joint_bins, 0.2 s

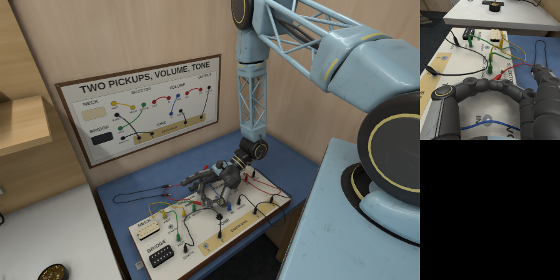R joints 37 73 -5 116 79 60 -102, 486 -92 63, 30 78 -54, 93 -36 0, 0, tips 0 -12 156, 30 96 176, 0 6 157, -30 96 176. Torso joints 778. Base. Camera 182 341 724, 44 -68 -59, -84 -55 2

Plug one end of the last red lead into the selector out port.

128 131 128 126 128 127 127 4 128 123 130 128 127 128 128 135 132 128 126 129 128 128 128 128
